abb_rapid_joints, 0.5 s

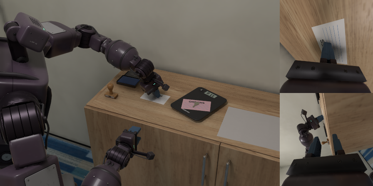R joints 15 27 -33 119 -144 20 -105, 512 -22 22, 63 76 -15, -10 -12 -99, 36. L joints 72 57 -69 97 -128 71 -14, 696 229 15, 34 9 -93, -90 -24 -36, 0. Torso joints 178. Camera 232 -1045 940, 24 79 -56, 95 -32 -5
T_ROB_R: MoveAbsJ [15.1,26.8,-33.2,118.7,-144.2,20.3,-105.3], vmax, fine, tool0;
T_ROB_R: g_MoveTo 35.7;
T_ROB_L: MoveAbsJ [71.6,57.1,-68.6,97.1,-127.8,71.1,-13.5], vmax, fine, tool0;
T_ROB_L: g_MoveTo 0.0;
Set_torso [177.6];

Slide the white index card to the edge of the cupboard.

T_ROB_R: MoveAbsJ [16.5,31.4,-39.2,113.3,-138.7,2.6,-108.8], vmax, fine, tool0;
T_ROB_L: MoveAbsJ [71.9,52.3,-69.7,103.1,-131.5,77.3,-4.8], vmax, fine, tool0;
T_ROB_L: g_MoveTo 0.4;
Set_torso [176.6];
